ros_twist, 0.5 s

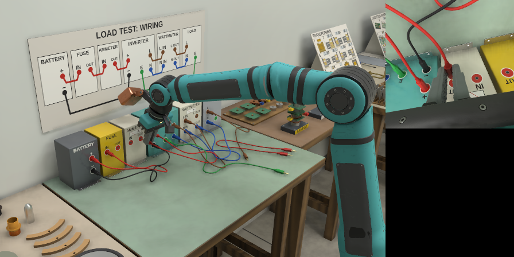R 824 -106 98, 40 -12 -91, 29 96 0, 11. Camera 106 1005 742, 40 -82 -42, -90 -44 0

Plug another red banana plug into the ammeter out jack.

twist: {linear: {x: 0.014, y: -0.004, z: 0.000}, angular: {x: 0.00, y: 0.00, z: 0.00}}
gripper: {position: 0.000}
